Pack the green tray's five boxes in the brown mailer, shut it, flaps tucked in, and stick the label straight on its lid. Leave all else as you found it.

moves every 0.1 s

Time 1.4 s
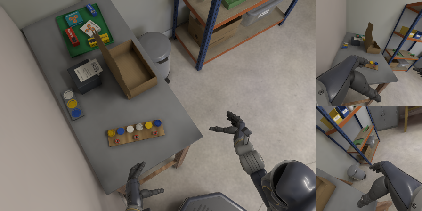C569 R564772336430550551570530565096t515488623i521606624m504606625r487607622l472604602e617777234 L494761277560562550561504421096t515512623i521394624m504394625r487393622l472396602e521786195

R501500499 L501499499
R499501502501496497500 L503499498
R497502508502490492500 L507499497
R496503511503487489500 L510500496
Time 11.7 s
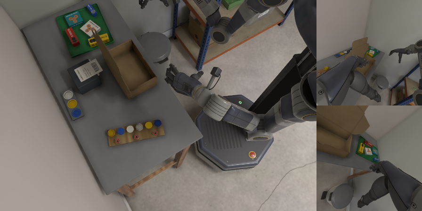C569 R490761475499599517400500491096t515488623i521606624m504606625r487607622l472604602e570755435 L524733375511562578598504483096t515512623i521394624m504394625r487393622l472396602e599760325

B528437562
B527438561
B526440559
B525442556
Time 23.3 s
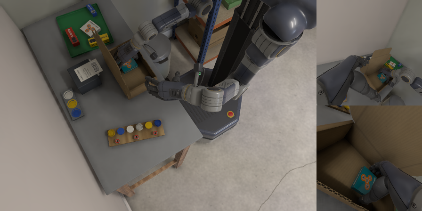C569 R460800420489598517416500446089t515495624i521599625m504599625r488599622l472599605e547759475 L504733367478562575597504525096t515512623i521394624m504394625r487393622l472396602e579760371

R498452515495500500500t500512500i500488500m500488500r500488500l500492503
R494463530492501499500i500488500m500488500r500488500l501491504
R487476542492502499500t500511500i500489500m500488500r500488500l500488503
R479487548493501500500t499500500i499500500m500499500r500494500l500495501
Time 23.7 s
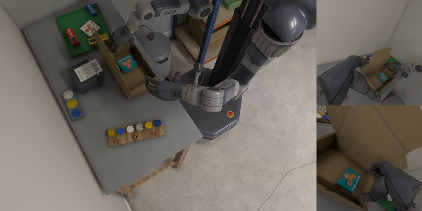C569 R458782428490599508415495447067t515506625i521587625m504588625r488588622l473590609e548760473 L504733367478562575597504525096t515512623i521394624m504394625r487393622l472396602e579760371

R471494547494501500500t500505500i500497500m500498500r500495500l500494500
R465498543496501500500t500502500i500497500m500497500l500499500
R460501537497500500500t500503500m500495500r500498500l500498500
R456503531497500500500t500504500i500496500
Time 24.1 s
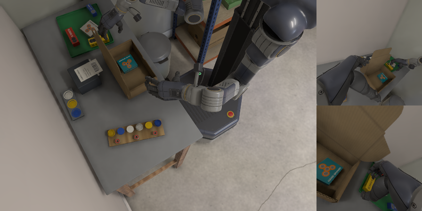C569 R441780449490600500415491449058t515510625i521583626m504582625r488582622l473584610e537761465 L504733367478562575597504525096t515512623i521394624m504394625r487393622l472396602e579760371

R452504525498501500500t500504500i500498500m500499500
R450506520499501500500t500502500m500499500
R448507514t500502500i500498500m500498500
R448508510499500501500t500501500i500499500m500499500
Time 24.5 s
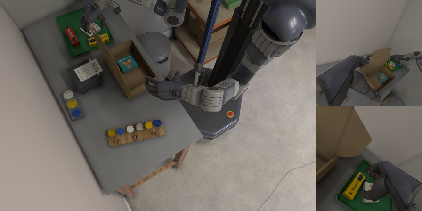C569 R418783458491600497414491449053t515513625i521581626m504581625r488581622l473583610e515758461 L504733367478562575597504525096t515512623i521394624m504394625r487393622l472396602e579760371

R448510507t500501500
R447511504500501501500
R447511501500501501500
R451511499t500499500
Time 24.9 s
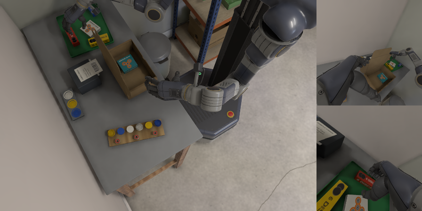C569 R395787459491599495414490450052t515514625i521580626m504580625r488581622l473583610e494749461 L504733367478562575597504525096t515512623i521394624m504394625r487393622l472396602e579760371

R470507499
hold
R501499499500500501500
R503499499
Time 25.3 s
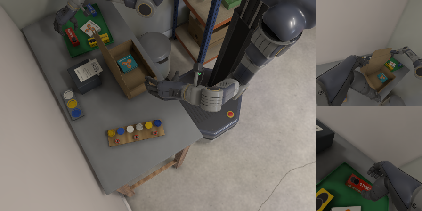C569 R386789459491599495414489450052t515513625i521580626m504580625r488581622l473583610e488744462 L504733367478562575597504525096t515512623i521394624m504394625r487393622l472396602e579760371

hold
hold
hold
R501499499
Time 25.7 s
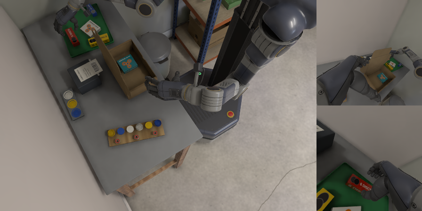C569 R387789459490599495414489450052t515513625i521580626m504580625r488581622l473583610e488744462 L504733367478562575597504525096t515512623i521394624m504394625r487393622l472396602e579760371

R502499498
hold
hold
hold
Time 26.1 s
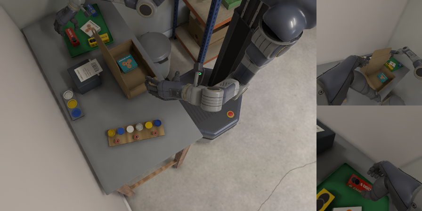C569 R387790458490599495414489450052t515513625i521580626m504580625r488581622l473583610e488744462 L504733367478562575597504525096t515512623i521394624m504394625r487393622l472396602e579760371

R501510501
R501522501500501499500
R502525501
R501520500
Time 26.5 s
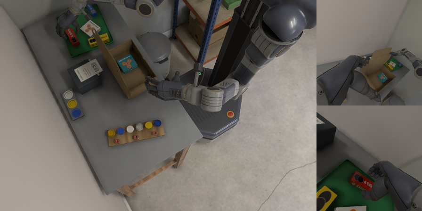C569 R387796459491599495414490450052t515513625i521580626m504580625r488581622l473583610e488744462 L504733367478562575597504525096t515512623i521394624m504394625r487393622l472396602e579760371

R502512500
hold
hold
Rt500504500i500496500m500496500r500496500l500498500
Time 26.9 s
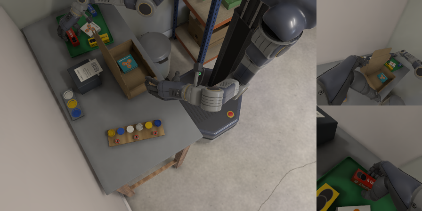C569 R387801459491599495414490450052t515513625i521580626m504580625r488581622l473583610e488744463 L504733367478562575597504525096t515512623i521394624m504394625r487393622l472396602e579760371

R501499500t500512500i500488500m500488500r500488500l500490500
Ri500488500m500488500r500488500
Rt500502500i500498500m500499500r500493500
Rt500505498i500498499m500500499r500495500l500494499
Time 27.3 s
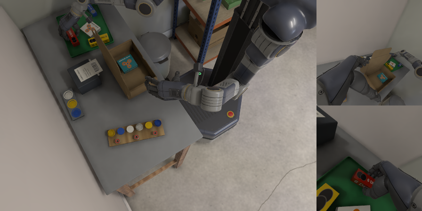C569 R387801459491599495414490450034t515521625i521570626m504570626r488571622l473574610e488744463 L504733367478562575597504525096t515512623i521394624m504394625r487393622l472396602e579760371

Rt501510498i500496499m500499499r500497500
Rt501513497i500493498m500496499r500497499l500496500
Rt500511498i500494499r500497499l500498500
Ri500494499l500498500
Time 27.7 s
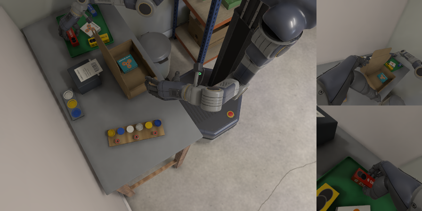C569 R387801459491599495414490450032t516523624i521570625m504570625r487569622l472569609e488744463 L504733367478562575597504525096t515512623i521394624m504394625r487393622l472396602e579760371

Rm500498500
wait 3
R501498500
hold
hold
R506481500
R513466500
